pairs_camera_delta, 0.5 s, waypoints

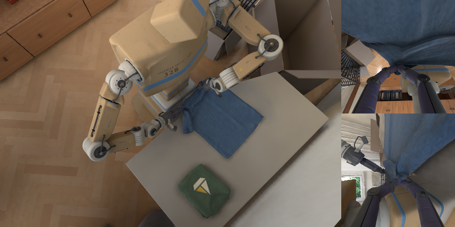R 56 -26 1248, 69 -45 56, -24 59 77, 0, tips 0 -5 147, 0 8 148. L 176 -170 1285, -32 -12 94, -75 64 -17, 0, tips 0 7 147, 0 -9 148. Base. Camera 1941, -2 -28 -96

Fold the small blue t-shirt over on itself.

R: position x=+3 y=+2 z=-14 rotation rx=+3.7 ry=-3.3 rz=+5.5 thumb thumb_x=+0 thumb_y=+25 thumb_z=-15 index index_x=+0 index_y=-36 index_z=-24 | L: position x=+5 y=+2 z=-19 rotation rx=-2.2 ry=+0.9 rz=-1.3 thumb thumb_x=+0 thumb_y=-26 thumb_z=-15 index index_x=+0 index_y=+36 index_z=-23 | base forward=+0 left=+0 turn_left=+0.0
